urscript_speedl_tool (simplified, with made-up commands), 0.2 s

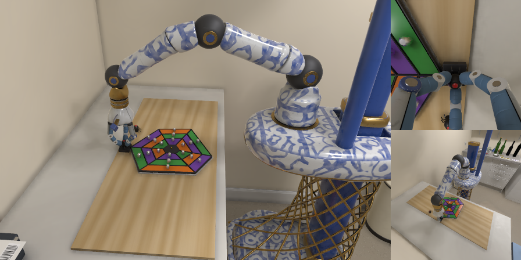R -247 631 966, -1 100 3, -84 -3 54, 15, tips 0 -16 146, 12 7 145, -15 8 145. Base. Camera 675, 1 51 86, 100 -2 0

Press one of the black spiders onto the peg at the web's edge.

speedl(in_tool([0.001, -0.002, 0.028, 0.00, 0.00, 0.00]), a=5)
rq_move(254)
set_thumb([0.000, 0.000, 0.000])
set_index([-0.006, 0.000, -0.006])
set_middle([0.000, 0.005, -0.001])
set_base([0.000, 0.000, 0.00])
